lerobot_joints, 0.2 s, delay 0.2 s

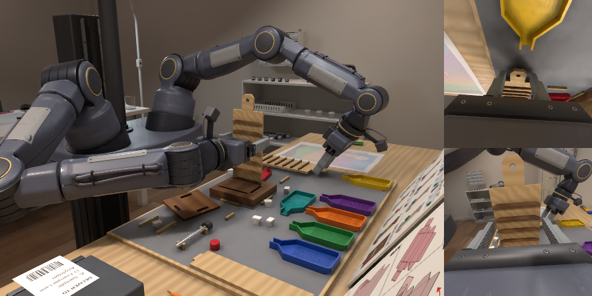R joints 62 98 76 105 -30 42 -85, 443 -15 140, 3 100 -1, 100 -3 1, 93. L joints -2 75 -11 41 -10 95 2, 559 201 30, -50 1 -87, -3 -100 0, 46. Torso joints 535. Base. Camera 853 -721 354, -54 80 -28, 83 56 -1
{"right_j1.pos": 61.5, "right_j2.pos": 97.5, "right_j3.pos": 76.5, "right_j4.pos": 105.1, "right_j5.pos": -29.5, "right_j6.pos": 42.0, "right_j7.pos": -84.8, "right_grip.pos": 84, "left_j1.pos": -2.5, "left_j2.pos": 74.6, "left_j3.pos": -10.6, "left_j4.pos": 40.6, "left_j5.pos": -9.6, "left_j6.pos": 95.2, "left_j7.pos": 2.1, "left_grip.pos": 42, "t1.pos": 535.2, "forward.pos": 0.0, "left.pos": 0.0, "turn_left.pos": 0.0}

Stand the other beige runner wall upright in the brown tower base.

{"right_j1.pos": 61.4, "right_j2.pos": 97.5, "right_j3.pos": 76.5, "right_j4.pos": 105.0, "right_j5.pos": -29.5, "right_j6.pos": 42.0, "right_j7.pos": -84.7, "right_grip.pos": 85, "left_j1.pos": -2.5, "left_j2.pos": 74.6, "left_j3.pos": -10.6, "left_j4.pos": 41.2, "left_j5.pos": -9.6, "left_j6.pos": 94.7, "left_j7.pos": 2.2, "left_grip.pos": 6, "t1.pos": 535.2, "forward.pos": 0.0, "left.pos": 0.0, "turn_left.pos": 0.0}
